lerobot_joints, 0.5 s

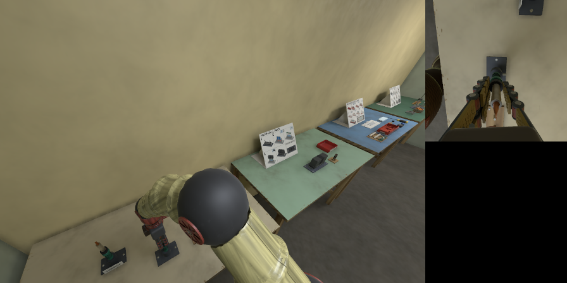R joints -40 9 32 99 0 40 -71, 422 333 144, 0 0 -100, 93 36 0, 26. Torso joints 244. Base. Camera 62 176 933, 80 -18 -57, -22 -98 0
{"j1.pos": -40.3, "j2.pos": 9.1, "j3.pos": 32.3, "j4.pos": 99.1, "j5.pos": 0.2, "j6.pos": 39.5, "j7.pos": -71.0, "grip.pos": 20, "t1.pos": 244.4, "forward.pos": 0.0, "left.pos": 0.0, "turn_left.pos": 0.0}

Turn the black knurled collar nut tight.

{"j1.pos": -40.3, "j2.pos": 9.4, "j3.pos": 32.3, "j4.pos": 98.7, "j5.pos": 0.2, "j6.pos": 39.9, "j7.pos": -7.0, "grip.pos": 0, "t1.pos": 244.3, "forward.pos": 0.0, "left.pos": 0.0, "turn_left.pos": 0.0}
